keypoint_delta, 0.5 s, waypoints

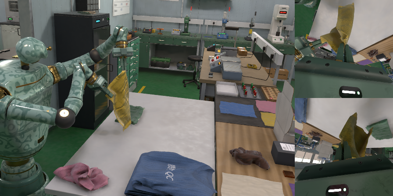R -174 516 1458, 67 70 22, -60 35 72, 3. L -111 403 1583, 13 94 -32, 96 -4 28, 4. Base. Camera 1599, 2 34 94, 100 -5 0

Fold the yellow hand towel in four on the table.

R496466479461536487460534473 L484526497476511525483511536 B500500500
